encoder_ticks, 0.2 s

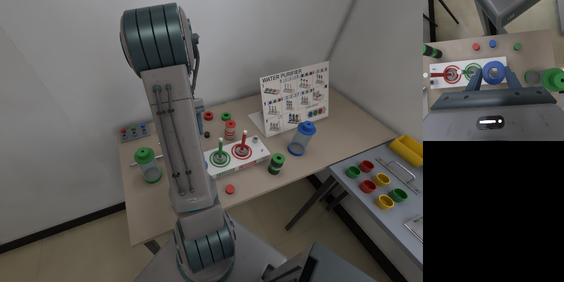R joints 31 25 -13 107 -1 78 -12, 327 -259 1085, -43 26 -87, 51 86 0, 50. Torso joints 601. Base. Head -52 49. Camera -29 89 1609, 40 -52 -75, -79 -61 0
2400,2335,1904,3260,2034,2937,1907,50,601,0,0,2048,1455,2606

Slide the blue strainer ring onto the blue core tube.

2400,2353,1906,3300,2034,2881,1904,47,601,0,0,2048,1456,2605
